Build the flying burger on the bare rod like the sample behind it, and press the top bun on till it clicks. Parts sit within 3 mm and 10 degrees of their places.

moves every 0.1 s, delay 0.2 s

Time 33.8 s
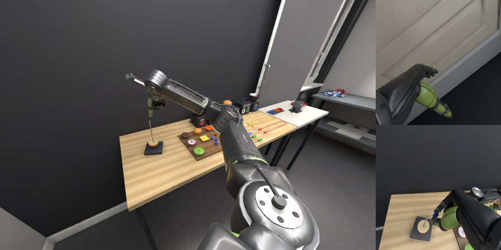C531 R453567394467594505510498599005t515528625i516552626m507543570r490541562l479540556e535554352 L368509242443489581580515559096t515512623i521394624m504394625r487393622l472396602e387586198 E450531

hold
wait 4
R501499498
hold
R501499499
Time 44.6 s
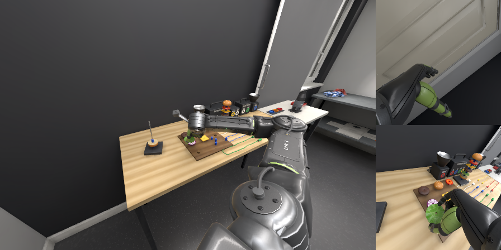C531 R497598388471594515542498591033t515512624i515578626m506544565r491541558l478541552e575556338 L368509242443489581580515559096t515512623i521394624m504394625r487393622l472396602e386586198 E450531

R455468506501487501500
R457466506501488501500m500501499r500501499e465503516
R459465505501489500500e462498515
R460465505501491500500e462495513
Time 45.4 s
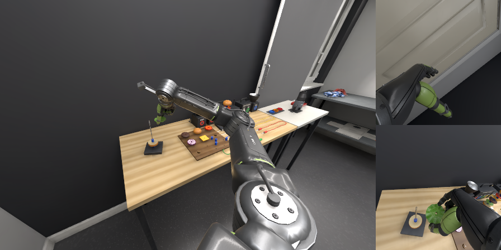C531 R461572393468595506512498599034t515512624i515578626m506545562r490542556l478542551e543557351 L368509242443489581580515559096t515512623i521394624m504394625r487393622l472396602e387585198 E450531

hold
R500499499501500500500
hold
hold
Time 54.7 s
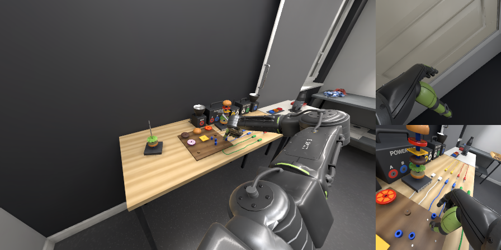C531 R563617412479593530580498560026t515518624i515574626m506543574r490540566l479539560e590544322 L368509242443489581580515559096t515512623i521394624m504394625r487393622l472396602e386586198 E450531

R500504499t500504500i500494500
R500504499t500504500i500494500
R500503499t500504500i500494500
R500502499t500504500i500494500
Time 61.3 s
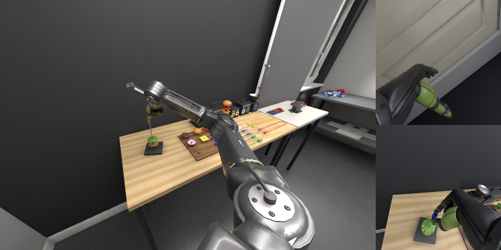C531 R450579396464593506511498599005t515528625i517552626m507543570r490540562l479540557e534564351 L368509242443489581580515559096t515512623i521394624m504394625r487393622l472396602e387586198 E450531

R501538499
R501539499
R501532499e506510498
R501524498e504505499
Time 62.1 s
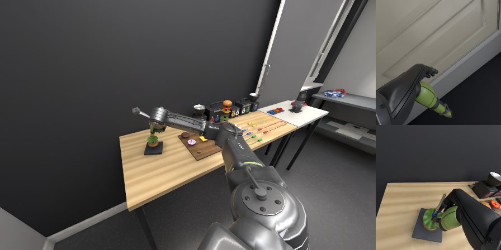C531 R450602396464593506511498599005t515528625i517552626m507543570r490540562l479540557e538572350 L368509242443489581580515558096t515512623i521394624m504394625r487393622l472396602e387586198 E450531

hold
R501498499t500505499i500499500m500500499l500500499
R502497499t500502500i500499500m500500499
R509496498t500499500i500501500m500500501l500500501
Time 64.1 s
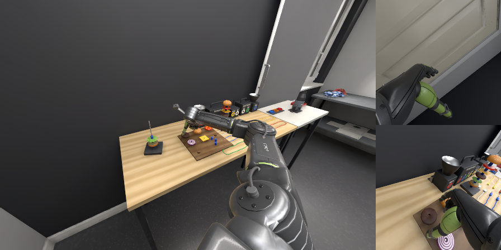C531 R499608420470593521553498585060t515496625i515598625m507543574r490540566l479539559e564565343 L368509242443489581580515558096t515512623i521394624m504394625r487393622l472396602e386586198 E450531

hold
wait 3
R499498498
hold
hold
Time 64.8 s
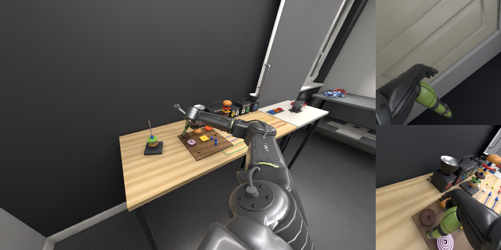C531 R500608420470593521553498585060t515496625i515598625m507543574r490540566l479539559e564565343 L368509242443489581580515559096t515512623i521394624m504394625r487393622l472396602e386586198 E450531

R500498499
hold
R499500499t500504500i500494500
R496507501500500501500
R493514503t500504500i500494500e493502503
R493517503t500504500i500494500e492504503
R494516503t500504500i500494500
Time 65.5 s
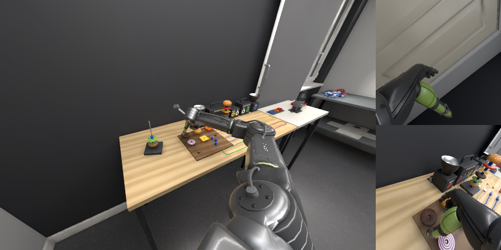C531 R498611420469593521553498585053t515499625i515592625m507543574r490540566l479539559e562566344 L368509242443489581580515559096t515512623i521394624m504394625r487393622l472396602e386586198 E450531

R496514501t500504500i500494500
R498510500t500504500i500494500
R499505499t500504500i500494500
R500502499t500504500i500495500
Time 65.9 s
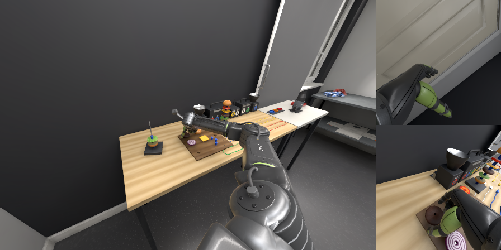C531 R496618422469593521553498585045t515504625i515585625m507543574r490540566l479539559e560569345 L368509242443489581580515558096t515512623i521394624m504394625r487393622l472396602e387586198 E450531

Rt500504500i500495500
Rt500504500i500495500
Rt500504500i500495500
Rt499500500i500499500
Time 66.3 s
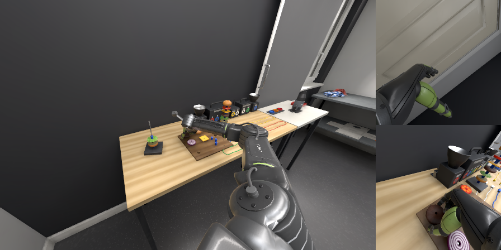C531 R496620422469593521553498585037t515509625i515578625m507543574r490540566l479539559e560569345 L368509242443489581580515559096t515512623i521394624m504394625r487393622l472396602e386586198 E450531

Rt500505500i501494500m500500499l500500499
Rt500511499i501489498m500500497r500500497l501500497
Rt501515499i501486498
Rm500500497r500500497l501501497
Rt501516498i501485497m500500497r500500497l501501497
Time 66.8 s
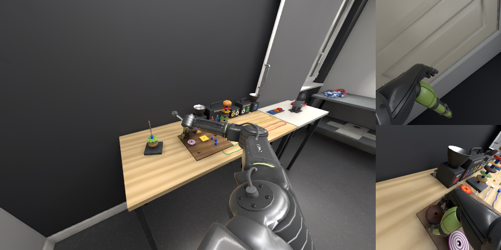C531 R496620422469593521553498585035t515510624i515576625m507543571r490540563l479539557e560569345 L368509242443489581580515559096t515512623i521394624m504394625r487393622l472396602e386586198 E450531

Rm500500497
Rm500500497r500500497l500500498
hold
R500497499t501516499i503485498m500500497r499501497l500500498
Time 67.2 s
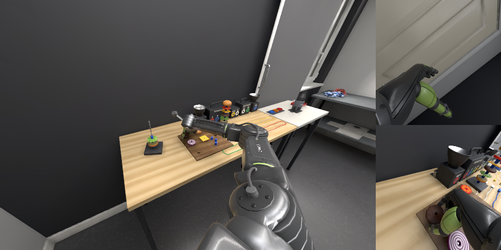C531 R496620422469593521553498585034t515510624i514575625m507544568r491540560l479540554e560569345 L368509242443489581580515559096t515512623i521394624m504394625r487393622l472396602e386586198 E450531

R500490499
R499481498m500500497l500501498
R495472494500498500500
R489466490500496500500m500501498r500501499l500501499
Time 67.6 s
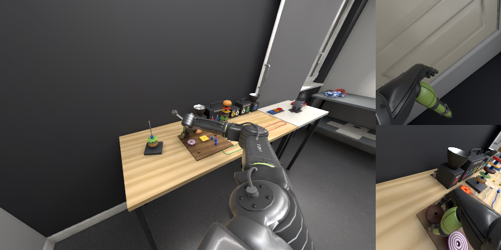C531 R496616422469593521553498585034t515510624i515576626m507544565r490541558l479540552e560568345 L368509242443489581580515559096t515512623i521394624m504394625r487393622l472396602e386586198 E450531

R481464484500494500500
R474464479500491500500
R470466477500489500500m500501500r500501499l500501500
R469467476500489500500
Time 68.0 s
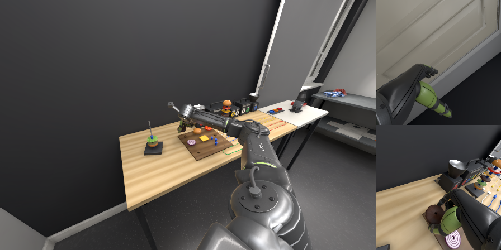C531 R488601416467593518545498589035t515510624i515576626m507545563r490542557l478541551e558566346 L368509242443489581580515559096t515512623i521394624m504394625r487393622l472396602e386586198 E450531

R469468476500488500500
R470468476500488500500
R471466476500488500500e483493506
R471465477500489501500e482491506
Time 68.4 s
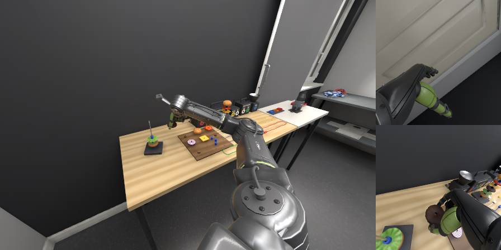C531 R474588406465593512528498596035t515510624i515576626m507545563r490542556l478542551e553565348 L368509242443489581580515559096t515512623i521394624m504394625r487393622l472396602e387586198 E450531

R473465479500490501500
R477468481500492500500
R482476485500495500500
R487484490500497500500
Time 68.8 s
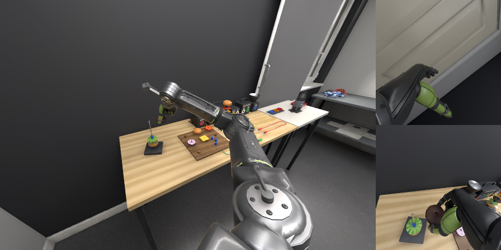C531 R462573397463593506513499599035t515510624i515576626m507545563r490542556l478542551e544562350 L368509242443489581580515559096t515512623i521394624m504394625r487393622l472396602e387586198 E450531

R494492494
hold
R500499499
Rt502516499i501485497r500501500
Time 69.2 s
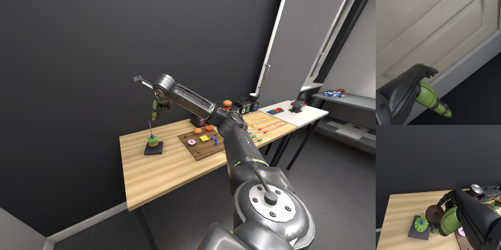C531 R458569394463593505511499599035t515510624i515576626m507545563r490542556l478542551e540561351 L368509242443489581580515559096t515512623i521394624m504394625r487393622l472396602e387586198 E450531

hold
hold
hold
R490501499
R481503501
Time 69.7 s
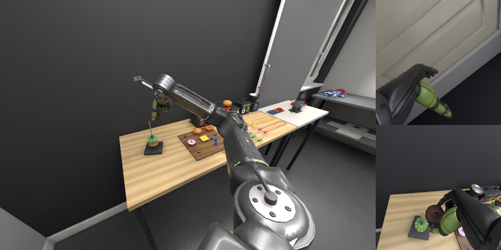C531 R458569394463593505511499599035t516510625i515576625m507545563r490543556l478542551e540561351 L368509242443489581580515559096t515512623i521394624m504394625r487393622l472396602e387586198 E450531

R479504501
R483505500
R490506500
R496507499
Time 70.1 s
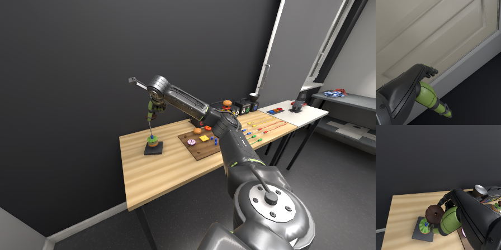C531 R451571395463593505511499599035t516510625i515575625m507545563r490543556l478542551e533562352 L368509242443489581580515559096t515512623i521394624m504394625r487393622l472396602e387586198 E450531

R500506499
R500505499
R501503499
R501503499
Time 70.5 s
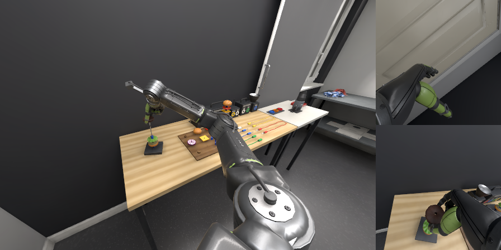C531 R449575395463593505511499599035t516510625i515575625m507545563r490543556l478542551e532563352 L368509242443489581580515559096t515512623i521394624m504394625r487393622l472396602e387586198 E450531

hold
hold
hold
R500506498
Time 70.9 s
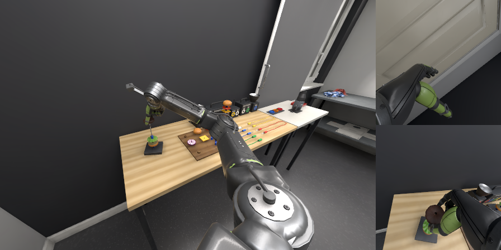C531 R449576395463593505511499599035t516510625i515575625m507545563r490543556l478542551e533563352 L368509242443489581580515559096t515512623i521394624m504394625r487393622l472396602e387586198 E450531

R500513498
R500521499
R500527499t500516498
R500532498e508509498
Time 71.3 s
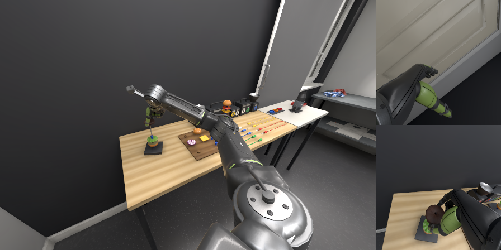C531 R449580395463593505511499599035t516510625i515575625m507545563r490543556l478542551e534566351 L368509242443489581580515559096t515512623i521394624m504394625r487393622l472396602e387586198 E450531

R500532499
R500526499
R500520498
R500512498
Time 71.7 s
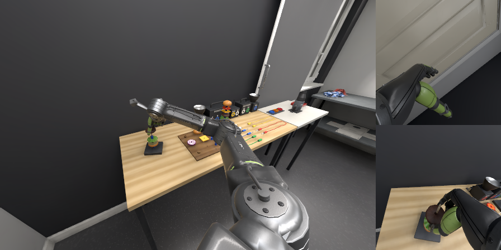C531 R449595395463593505511499599035t515510624i515576625m507545563r490543556l478542551e537570350 L368509242443489581580515558096t515512623i521394624m504394625r487393622l472396602e387586198 E450531

R500506499
hold
hold
hold
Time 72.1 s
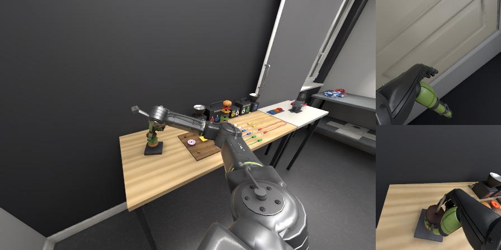C531 R449599395462592506511498599035t515510624i515575625m507545563r490543556l478542551e538572350 L368509242443489581580515559096t515512623i521394624m504394625r487393622l472396602e387586198 E450531

R500499499t501512499i502489498
R502498498t500504500i500496500
R509496498t500499500i500501500
R518495497t500497500i500503500
R529493496500501500500t500494500i500505500
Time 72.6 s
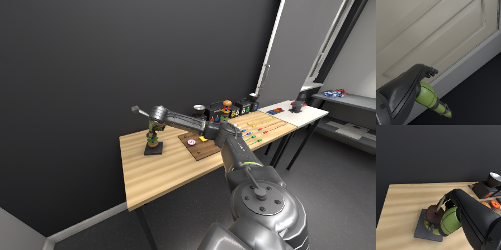C531 R450599395463593505511499599036t515510624i515576626m507545563r490543556l478542551e539571350 L368509242443489581580515559096t515512623i521394624m504394625r487393622l472396602e387586198 E450531

R537493496500502500500t500496500i500510500m500499505r500498503l501498502
R545497497500506500500t500499500m500498507r500499503l500499503
R550502499499510500500t500501500m500498507r500498507l500498505
R552506501499513499500i500501500m500500506
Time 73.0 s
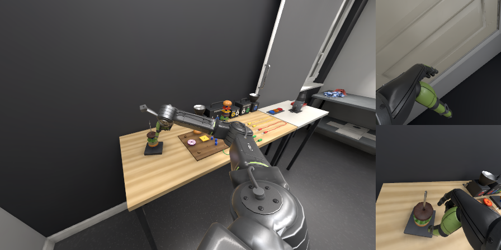C531 R463597394463593507513498599044t515505624i515584626m507544566r490542558l478541552e554568347 L368509242443489581580515558096t515512623i521394624m504394625r487393622l472396602e387586198 E450531

R551509503500515499500t500501500m500500504r500500504
R551510503500516499500m500500503r500500502l501500502
R551509502499517499500r500500502
R551508501499518499500l500500502
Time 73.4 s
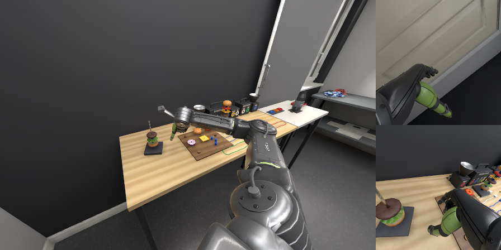C531 R489601395466593515536498593043t515507624i515586625m507543573r490541564l478539557e569562341 L368509242443489581580515558096t515512623i521394624m504394625r487393622l472396602e386586198 E450531

R550507500499518499500l500500502
R551506500499518499500
R551506500500518499500
R551506501500517499500e517485484
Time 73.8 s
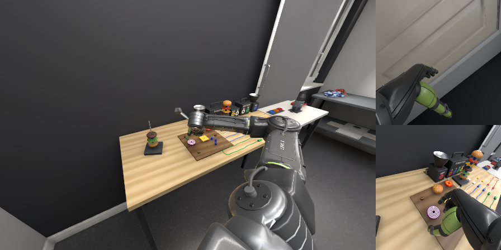C531 R508605396471593521558499582043t515507624i515586625m507543574r490541565l478539559e579553334 L368509242443489581580515558096t515512623i521394624m504394625r487393622l472396602e386586198 E450531

R552507501499516499500
R549507502499514499500
R545507502500511499500
R534506501500507499500
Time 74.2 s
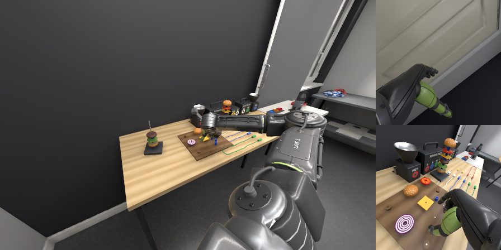C531 R531608398478594527576499565043t515507624i515586625m507543574r490541565l479539559e586545327 L368509242443489581580515558096t515512623i521394624m504394625r487393622l472396602e386586198 E450531

R523503500500505499500
R511501500
hold
R500499499
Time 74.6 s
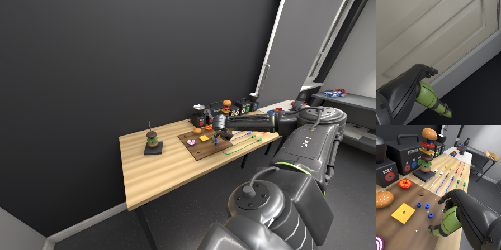C531 R545610398482594530583498556043t515507624i515586625m507543574r490541566l479539559e589542323 L368509242443489581580515558096t515512623i521394624m504394625r487393622l472396602e386586198 E450531

hold
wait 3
R498501501t500505500i500495500
R497503502
R497505503i500495500
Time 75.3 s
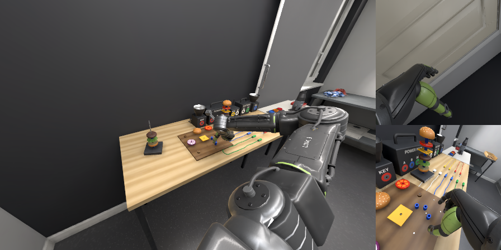C531 R545611399482594530583498556041t515508624i515585625m507543574r490541566l479539559e588542324 L368509242443489581580515559096t515512623i521394624m504394625r487393622l472396602e386586198 E450531

R498505503t500504500i500495500
R498506502i500495500
R498506501t500503500i500495500
R498505501t500504500i500495500
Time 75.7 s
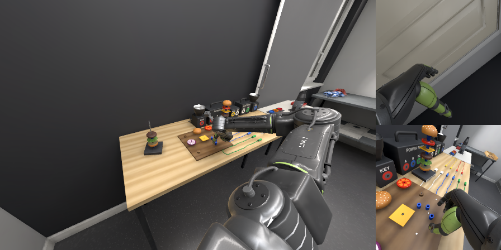C531 R544614400482594530583498556032t515513624i515578626m507543574r490541566l479539559e587544325 L368509242443489581580515559096t515512623i521394624m504394625r487393622l472396602e386586198 E450531

R499505501t500504500i500494500
R499506501t500504500i500494500
R499505500t500504500i500494500
R499504500t500504500i500494500
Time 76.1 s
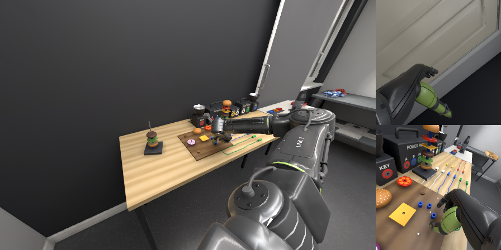C531 R544617401482594529583498556025t515517624i515571626m507543574r490541566l479539559e586545327 L368509242443489581580515559096t515512623i521394624m504394625r487393622l472396602e386586198 E450531

R499504500t500504500i500494500
R499504499t500505500i500494500
R500503499t500505500i501494500
R500502499t500505500i501494500
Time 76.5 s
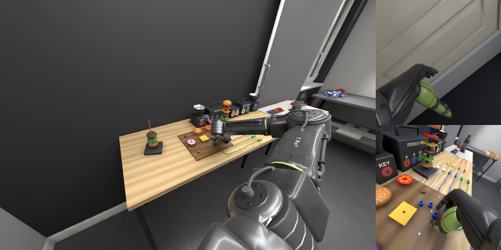C531 R543619402482594530583498556017t515522624i515564626m507543574r490541566l479539559e586546328 L368509242443489581580515559096t515512623i521394624m504394625r487393622l472396602e386586198 E450531

R500502499t500505500i501494500
Rt499505500i500494500
Rt499505500i500494500
Rt500505500i501494500
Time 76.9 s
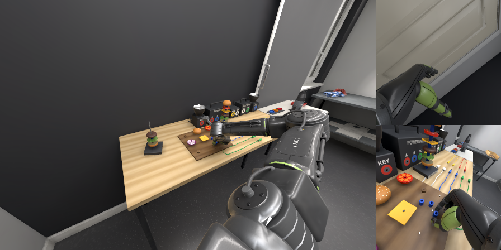C531 R543621402482594530583498556007t515528625i516557626m507543574r490541566l479539559e585546328 L368509242443489581580515559096t515512623i521394624m504394625r487393622l472396602e386586198 E450531

Rt500501499i500496499
Rt501504499i501495498m500500499r500500499l500500499
Rm500500497r500500498l500500498
Ri500499499r500500497
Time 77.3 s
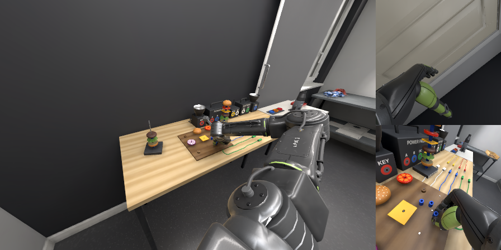C531 R543621402482594530583498556005t515528625i516552626m507543574r490541565l478539559e585546328 L368509242443489581580515559096t515512623i521394624m504394625r487393622l472396602e386586198 E450531

Rm500500497l501500498
R500497499
R500490499
R498481499
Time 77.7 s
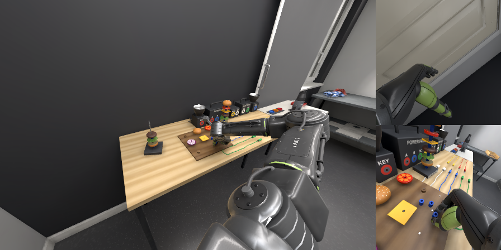C531 R543620402482594530583498556005t515528625i517551626m507543570r490541563l479539557e585546328 L368509242443489581580515559096t515512623i521394624m504394625r487393622l472396602e386586198 E450531

R489473498500498500500
R479468497500495500500
R467469496500492500500
R458473496500490500500
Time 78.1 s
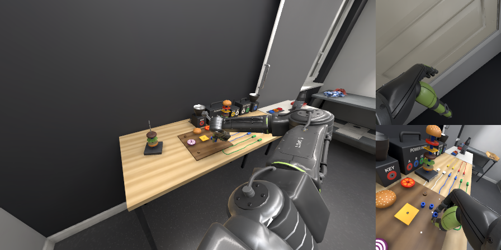C531 R539610401481594529581498559005t515528625i517551626m507543570r490541562l479539557e586545327 L368509242443489581580515559096t515512623i521394624m504394625r487393622l472396602e386586198 E450531

R453477496500488500500
R452479496500487500500
R452479496500486500500
R452479496500485500500
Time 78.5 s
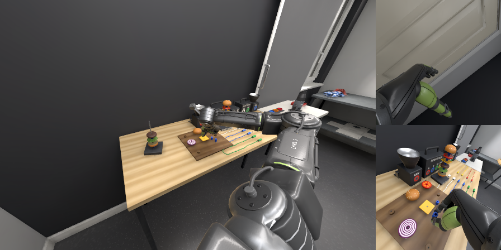C531 R519600400477594525569498572005t515528625i517551626m507543570r490541562l479539557e581552333 L368509242443489581580515559096t515512623i521394624m504394625r487393622l472396602e386586198 E450531

R453478496501485501500
R453477496501485501500
R453476496500485500500e471512517
R454475495500484500500e467509516
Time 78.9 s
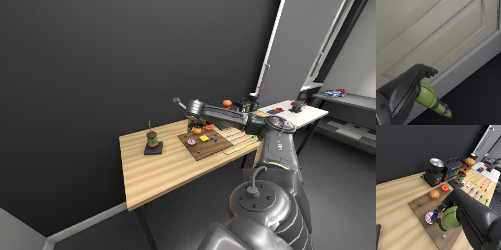C531 R498591398471594519551498586005t515528625i517551626m507543570r490541562l479539557e570560341 L368509242443489581580515559096t515512623i521394624m504394625r487393622l472396602e386586198 E450531

R455473495501485500500e468508514
R456473496501486500500
R456471496501486500500
R456471496500487501500
